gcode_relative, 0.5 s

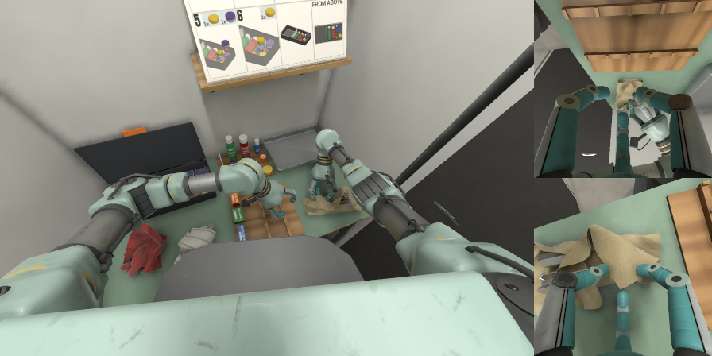R 470 -268 834, -50 3 -87, 49 84 -25, 45, tips 0 -30 147, 26 15 147, -27 15 147. L 396 -94 935, 6 -50 -87, 80 54 -25, 43, tips 0 30 147, 26 -15 147, -26 -15 147. Base. Head -5 55. Camera 99 -7 1532, 57 -5 -82, -9 -100 0

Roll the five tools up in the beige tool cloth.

T1 G91 G1 X-6.8 Y0.8 Z-1.1 A0.0 B0.0 C0.0 S44.8
T2 G91 G1 X0.0 Y0.0 Z0.0 A0.0 B0.0 C0.0 S43.2
